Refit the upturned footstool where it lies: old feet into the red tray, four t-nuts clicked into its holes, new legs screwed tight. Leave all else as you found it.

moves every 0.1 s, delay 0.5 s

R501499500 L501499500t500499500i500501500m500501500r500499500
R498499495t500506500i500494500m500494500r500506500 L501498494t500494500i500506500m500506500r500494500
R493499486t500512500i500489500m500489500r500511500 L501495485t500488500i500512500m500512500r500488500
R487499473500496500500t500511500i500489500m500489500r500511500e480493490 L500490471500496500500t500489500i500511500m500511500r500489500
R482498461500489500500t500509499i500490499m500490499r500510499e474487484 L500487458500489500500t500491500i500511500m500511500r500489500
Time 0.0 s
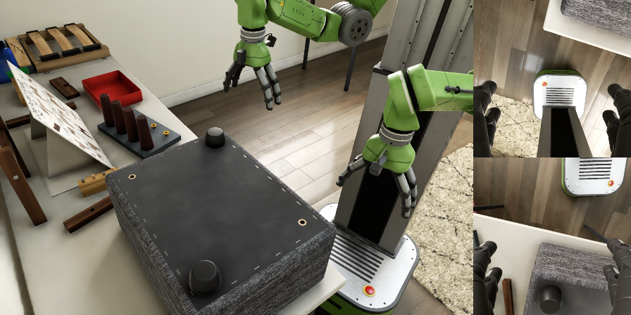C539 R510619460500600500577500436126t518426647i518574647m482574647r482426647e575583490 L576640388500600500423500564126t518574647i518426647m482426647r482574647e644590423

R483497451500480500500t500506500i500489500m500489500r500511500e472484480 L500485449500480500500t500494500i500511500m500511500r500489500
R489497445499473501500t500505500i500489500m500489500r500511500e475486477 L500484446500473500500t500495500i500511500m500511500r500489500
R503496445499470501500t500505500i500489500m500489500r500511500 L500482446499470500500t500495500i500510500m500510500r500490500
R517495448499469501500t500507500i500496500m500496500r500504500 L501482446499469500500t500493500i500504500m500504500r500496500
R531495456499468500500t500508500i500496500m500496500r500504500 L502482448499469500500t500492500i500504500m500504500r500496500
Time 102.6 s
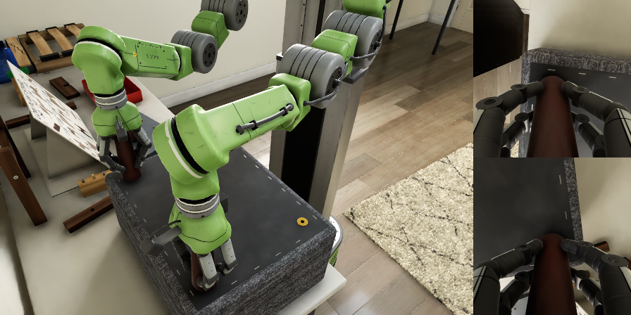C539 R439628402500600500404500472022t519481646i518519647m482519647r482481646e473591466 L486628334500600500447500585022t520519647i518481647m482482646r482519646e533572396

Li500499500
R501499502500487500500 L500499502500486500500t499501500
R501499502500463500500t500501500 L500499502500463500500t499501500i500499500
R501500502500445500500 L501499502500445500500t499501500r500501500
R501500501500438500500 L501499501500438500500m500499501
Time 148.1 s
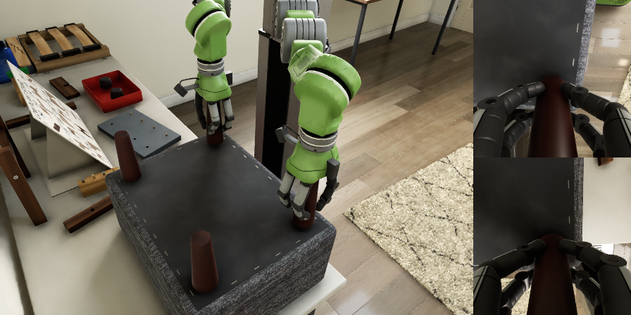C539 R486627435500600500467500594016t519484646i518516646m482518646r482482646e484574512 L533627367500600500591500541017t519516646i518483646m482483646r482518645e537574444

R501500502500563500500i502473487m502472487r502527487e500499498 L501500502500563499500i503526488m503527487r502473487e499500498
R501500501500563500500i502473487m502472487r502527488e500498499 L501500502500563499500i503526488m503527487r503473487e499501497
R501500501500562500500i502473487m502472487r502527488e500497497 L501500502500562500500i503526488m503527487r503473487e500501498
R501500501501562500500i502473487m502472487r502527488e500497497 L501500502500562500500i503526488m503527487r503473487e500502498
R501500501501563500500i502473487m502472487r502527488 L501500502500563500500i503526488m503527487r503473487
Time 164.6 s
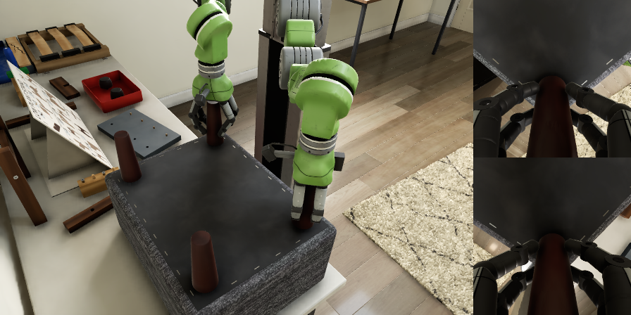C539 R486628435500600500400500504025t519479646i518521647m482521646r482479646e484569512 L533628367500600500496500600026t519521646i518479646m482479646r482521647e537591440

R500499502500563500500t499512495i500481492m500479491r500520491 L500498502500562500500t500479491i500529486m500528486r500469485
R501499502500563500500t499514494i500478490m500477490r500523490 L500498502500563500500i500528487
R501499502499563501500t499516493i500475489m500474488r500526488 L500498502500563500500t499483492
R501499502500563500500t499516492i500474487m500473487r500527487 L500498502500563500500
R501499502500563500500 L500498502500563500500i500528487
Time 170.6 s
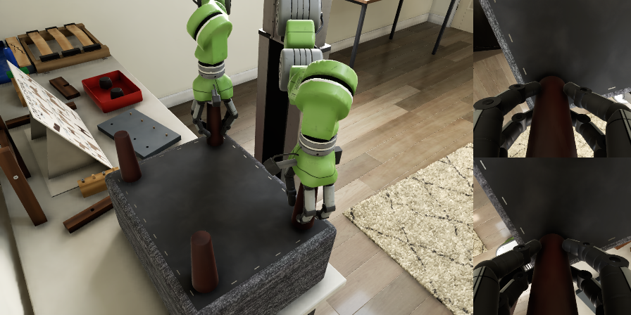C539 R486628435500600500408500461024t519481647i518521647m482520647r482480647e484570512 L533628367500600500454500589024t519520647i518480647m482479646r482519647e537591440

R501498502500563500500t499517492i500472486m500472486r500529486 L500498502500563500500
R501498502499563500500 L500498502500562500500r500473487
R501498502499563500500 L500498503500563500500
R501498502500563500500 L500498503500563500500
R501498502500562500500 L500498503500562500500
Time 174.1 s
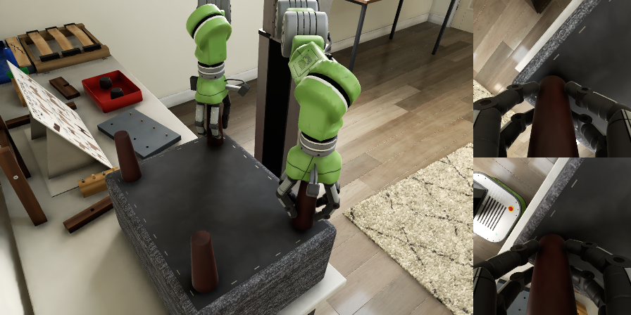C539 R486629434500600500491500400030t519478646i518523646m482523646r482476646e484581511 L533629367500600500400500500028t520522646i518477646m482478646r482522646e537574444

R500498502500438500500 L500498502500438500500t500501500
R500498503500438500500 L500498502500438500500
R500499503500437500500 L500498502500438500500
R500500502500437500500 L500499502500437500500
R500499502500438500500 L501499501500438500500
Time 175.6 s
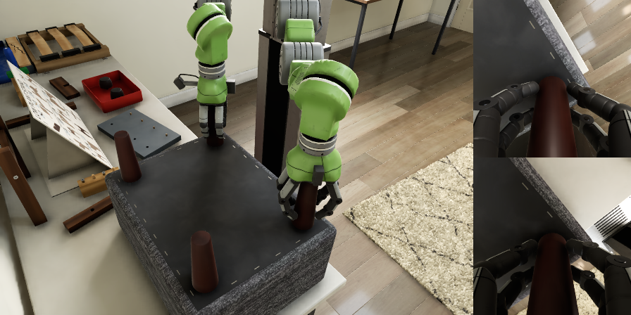C539 R486629434500600500486500599032t519476647i518524646m482524647r482476647e484575512 L533629367500600500597500522032t519524646i518476646m482476647r482524647e537589441

R500499502500438499500r500505500e500494499 L500498502500438500500e500499499
R500499502500437499500t500506500i500495500m500495500r500505500 L500498502499437500500t500496500i500505500m500505500r500495500
R500499502500443500500t500501500i500495500m500501500r500501500 L501499503499443500500t500496500i500499500m500505500r500499500
R500499502499481500500t499507497i500491497m500491497r500510496 L500499502500481500500t499500500i500501500m500501500r500499500
R500500502499526500500t499514494i500481492m500479492r500522491 L500499502500525500500t500494498i500512496m500511496r500489496
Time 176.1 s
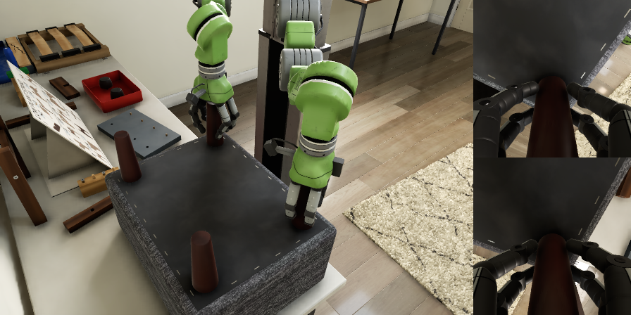C539 R486629434500600500405500530029t519478647i518523646m482523647r482477647e484570512 L533629367500600500523499597030t519524646i518477646m482476647r482523647e537592440

R500499502500551500500t499518492i500476489m500473488r500527488 L500499502500551500500t500486495i500524491m500521491r500477491
R500499503500557500500t500515494i500481492m500477491r500523491 L501499502500558500500t500482493i500527488m500526488r500472488
R500499503500558500500t500516493i500478490m500475489r500525489 L500498503500558500500t499482492i500529486m500527487r500471486
R500499503500558500500t499517492i500475488m500472487r500527487 L500498503500557500500
R501499503500558500500i500474487m500471486r500529486 L500498503500558500500
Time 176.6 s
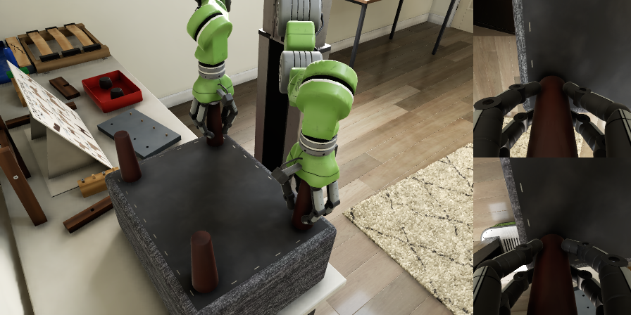C539 R486629434500600500408500460019t519483646i518518646m482520646r482481646e484570512 L533629367500600500453500588024t519520647i518480647m482481647r482520647e537592440

R501499503500558500500t499517492 L501498503500558500500
R501499503500558500500 L501498503500558501500
R501499503500558500500 L501498503500558501500
R501499502500558500500 L500498503500558500500
R502499502500558500500 L500498503500558500500
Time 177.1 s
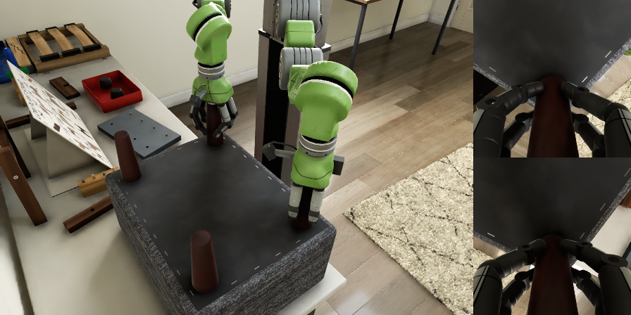C539 R486629434500600500418500557015t520486646i518517646m482519646r482482646e484574512 L533629367500600500550500587019t519517646i518482646m482483646r482517646e537590441

R502499502500558500500e501502497 L501498503500558500500e500488501
R502498502500557500500 L501498503500557500500
R502499502500557500500 L501498503500557500500
R502499502500558501500 L501498503500558500500
R501498501500558501500 L501498503500558500500
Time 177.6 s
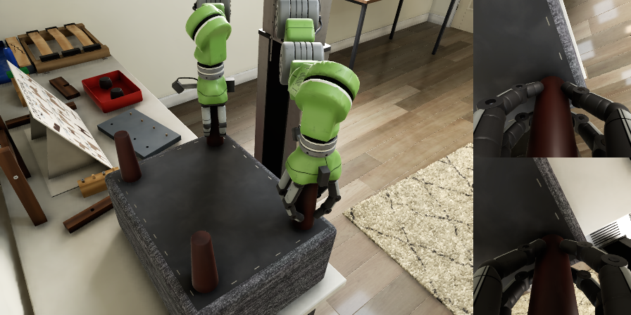C539 R485629434500600500508500600015t520486645i518517646m482519646r482482646e484577512 L533629367500600500600500500019t519517646i518482646m482483646r482517646e537587442

R501498501499557500500 L501498502500558500500
R501499501499557500500 L501498502500557500500
R501499501500558500500 L501498502500557500500
R501498500500558500500 L501498502500558500500
R500499501500558500500 L501498502500557500500
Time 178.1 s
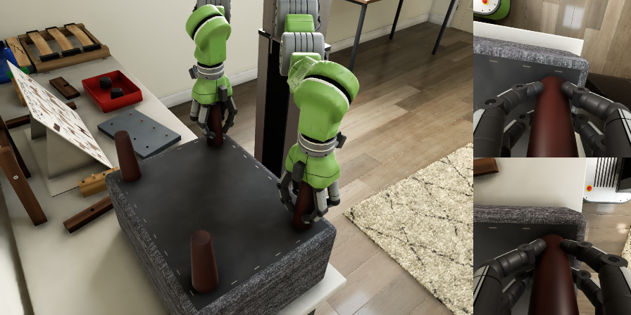C539 R486629435500600501590500544015t520486645i518517646m482519646r482482646e484579511 L533629367500600500551500414019t519517646i518482646m482483646r482517646e537582443

R500499501500554500500 L501498502500553500500
R498499500499548501500 L501498501500546500500
R497498499499531501500 L501498500499530500500m500521489
R496498499500514500500t499506497i500484491m500469487 L502498498499514499500m500520488r500474487
Ri500486492 Lm500519489r500477489
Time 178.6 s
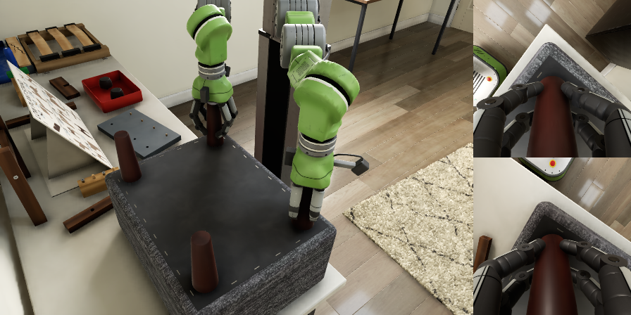C539 R486629435500600501585500447012t520486645i518515645m482519646r482480646e485580511 L533629367500600500453500412019t520517646i518482646m482484646r482517646e537577444

Ri500486492m500468486
R495498499499503501500
R495498499499508501500
R495499499500514501500
R495498499500517500500
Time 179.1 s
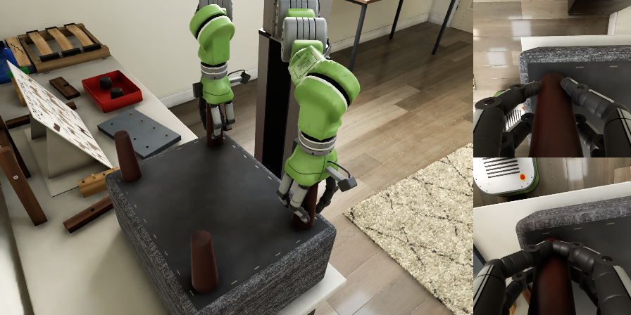C539 R487629435501600501546500411000t519495642i518506642m482523646r482478647e485580511 L533629368500600501415500447020t524517645i518480646m482490645r482513645e537576444

R495498499499517500500
R495498499499512501500
hold
hold
R495498498500508500500
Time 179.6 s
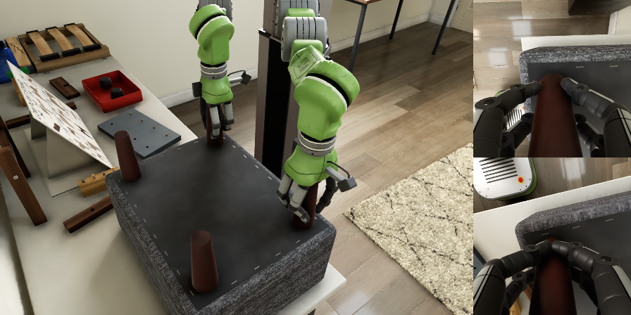C539 R487629435501600501535501406000t519494642i518505642m482523647r482478647e485580511 L533629368499600501415500447020t524517645i518480646m482490645r482513645e537575444

R495498498500514500500
R495498499499517501500t500510495
R495498499499517501500
R494498498499512500500
R494498498500506500500i500491494
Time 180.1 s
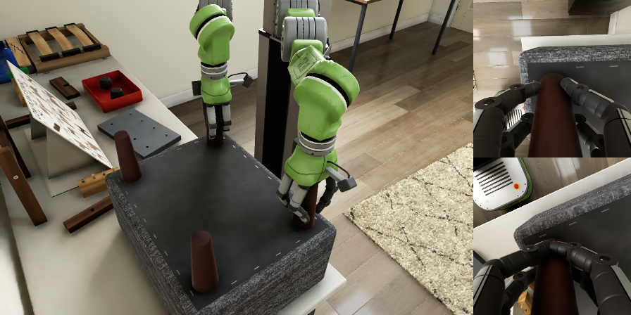C539 R487629435500600500523500403000t519493643i518503642m482524647r482480646e485580511 L533629368500600501415500447020t524517645i518480646m482490645r482513645e537575444

Lt494483492m500518489r500479489
hold
hold
hold
hold
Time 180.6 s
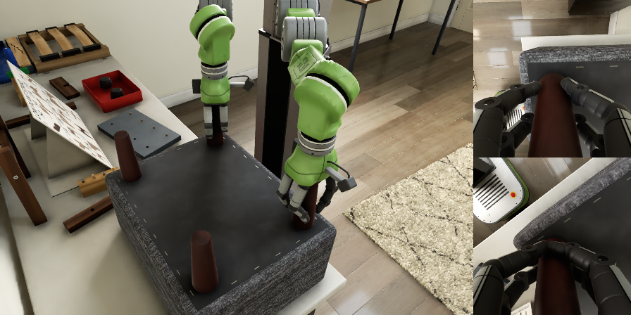C539 R487629435501600500501500400000t519491643i518501641m482526647r482481646e485581511 L533629368499600501415500447020t524517645i518480646m482490645r482513645e537575444

R500500500500500500500 L500500500500500500500
Rt500511494i500492494
Rt500510494i500493494
hold
Rt500509494i500494494
Rt500504498i500500498m500471490r500523491
R500499501500500500500t500497501i500510503m500481495r500513496
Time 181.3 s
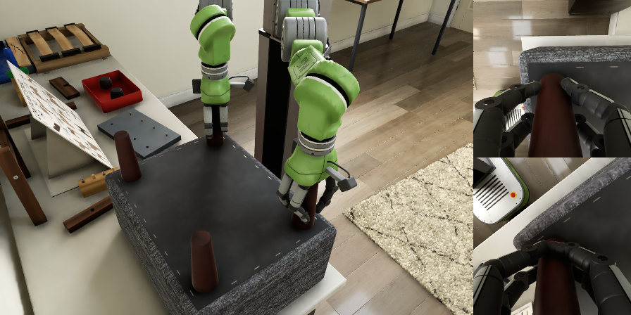C539 R487629435500600501502501400000t519491643i518501641m482526647r482481646e485581511 L533629368499600501416500445020t524517645i518480646m482490645r482513645e537576444

Rt500492503i500518505m500490498r500505499
hold
Ri500515505 Lr499479490
Rt499499500i500507502
Rt499501500i500501500
Ri500499500
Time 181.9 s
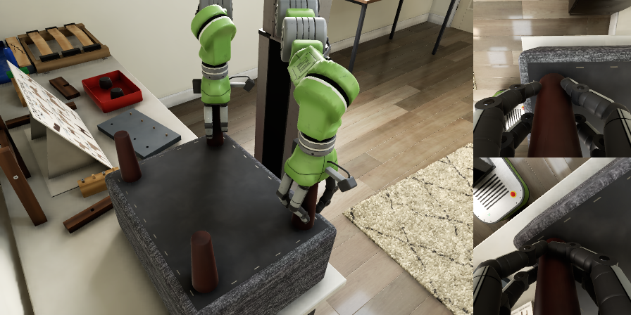C539 R487629435499600500502500400000t519487644i518503640m482527648r482480646e485581511 L533629368500600501416500446020t524517645i518480646m482490645r482513645e537576444

R500499501
Rt500501500
Ri500499500
hold
R501500502500499500500i500499500 L500500500500500500500t496487495i499522491m499513493r499485494
R501500502500495499500t500497501i500503501m500494498r500502499 L500500501500496500500t499496499i500507498m500504498r500496499
R500500501499492499500t500490502i500509502m500500499r500496500 L500500501500493500500t500501500i500500501m500499500r500501500
Rt500486501i500513501m500504499r500492499 L500499501500494500500t500501500i500499500m500499500r500502500
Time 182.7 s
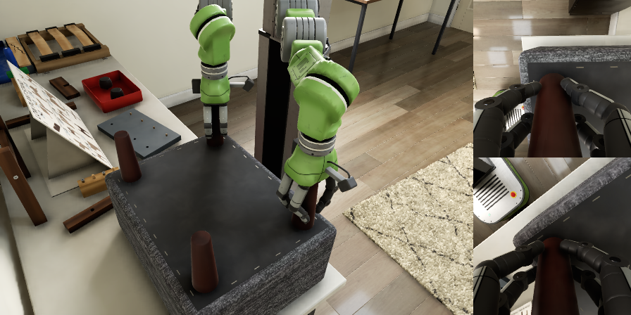C539 R487629435500600501502501400016t518485645i518517645m482526647r482479647e485581511 L533629368500600501416500446020t524517645i518480646m482490645r482513645e537576444

R501497502500498500500t500489501m500505500r500492500 L500497501t499502500i500499500m500498500r500503500
R500492502i500506500m500505500 L501493501t499502500i500499499m500498500r500503500
R498486501m500502500r500498500 L501486501t498506500i500496499m500491500r500508500
R497477500 L501476501t498512500i500491499m500483500r500515501
R497469501t500497500i500504500m500503500r500497500 L500468502t496504501i500498500m500489501r500508501
R498461501t500492500i500508500m500507500r500492500 L500461502t496505501i500495500m500491501r500507501
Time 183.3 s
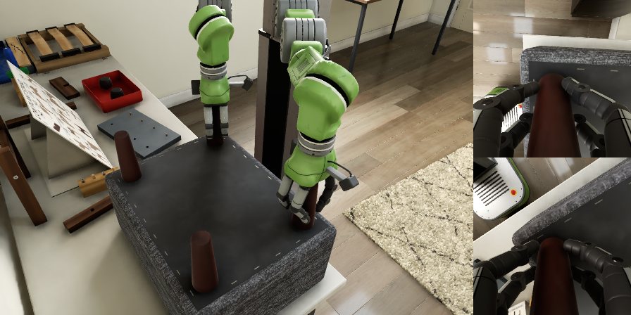C539 R487629435501600500509500400037t518473646i518526646m482527647r482474646e485581511 L533629368500600501420500440025t525519646i518477647m482488645r482515645e537576444

R499458502m500507500 L500458502t497508500i500492500m500491500r500509500
R500459502 L500459501t498510500i500490500m500490500r500510500
R500464503 L501464501i500494500r500508500
R500473502 L501473502i500497500
R500482502 L500482502
